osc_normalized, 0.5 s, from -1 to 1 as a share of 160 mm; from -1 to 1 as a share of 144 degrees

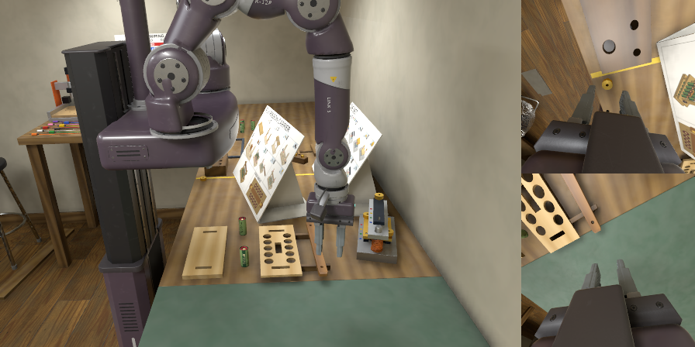R 347 -199 992, 1 0 -100, 97 -25 1, 33. L -22 497 928, 0 -1 -100, 91 -41 0, 46. Base. Camera 213 -952 1488, -1 92 -39, 100 0 -3

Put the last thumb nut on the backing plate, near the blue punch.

[0.000, 0.000, 0.000, 0.000, 0.000, 0.000, 0.30, -0.009, -0.021, -0.191, 0.002, -0.002, 0.000, 0.12, 0.000, 0.000, 0.000]
